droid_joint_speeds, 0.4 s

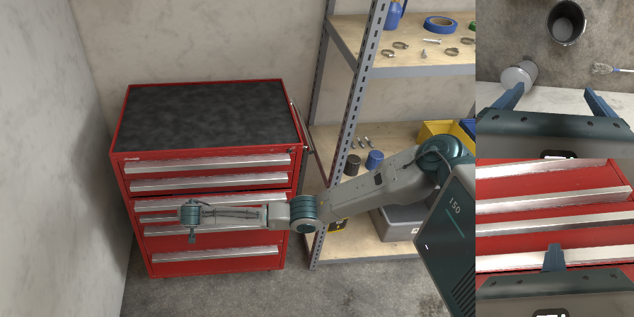R joints 42 13 44 -34 -81 86, 710 -531 724, 0 -68 -73, 100 0 0, 0. L joints 48 0 68 0 -116 0, 724 240 870, 0 0 -100, 0 100 0, 110. Torso joints 703. Camera 615 338 1779, -6 -74 -68, -100 8 0

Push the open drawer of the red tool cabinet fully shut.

[0.02, 0.03, -0.07, -0.04, 0.07, 0.03, 1.00, 0.00, 0.00, 0.00, 0.00, 0.00, 0.00, 0.00, 0.000]
